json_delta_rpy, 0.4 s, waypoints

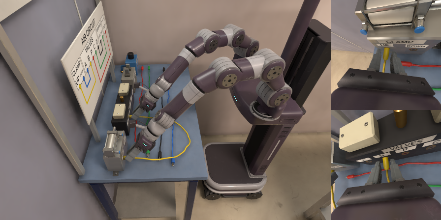R 658 120 60, 66 18 -73, 3 -98 -21, 28. L 657 358 61, 67 28 -69, 1 -93 -37, 29. Base. Camera 498 835 787, 1 -72 -70, -100 1 -2

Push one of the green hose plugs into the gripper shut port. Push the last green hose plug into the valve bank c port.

{"right": {"position": {"x": -15.0, "y": -7.1, "z": 27.3}, "rotation": {"roll": -0.1, "pitch": 0.3, "yaw": -0.5}}, "left": {"position": {"x": -16.1, "y": -6.3, "z": 27.6}, "rotation": {"roll": -0.1, "pitch": 0.2, "yaw": 0.5}}, "base": {"forward": -0.1, "left": 0.0, "turn_left": 0.0}}
